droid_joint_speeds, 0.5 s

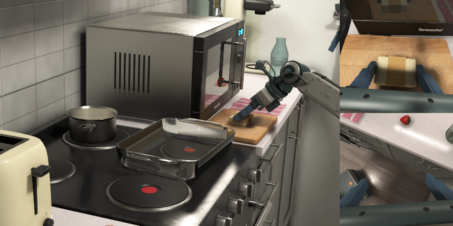R joints 40 10 77 33 -105 128, 719 -253 1084, 20 38 -90, 86 -52 -3, 110. L joints 6 11 101 -9 -65 -152, 621 370 959, 66 29 -69, 41 -91 0, 76. Torso joints 918. Camera -503 1619 1451, 73 -62 -29, -64 -77 4

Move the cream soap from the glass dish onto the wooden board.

[0.00, 0.00, 0.00, 0.00, 0.00, 0.00, 0.00, 0.00, 0.00, 0.00, 0.00, 0.00, 0.00, 0.12, 0.000]
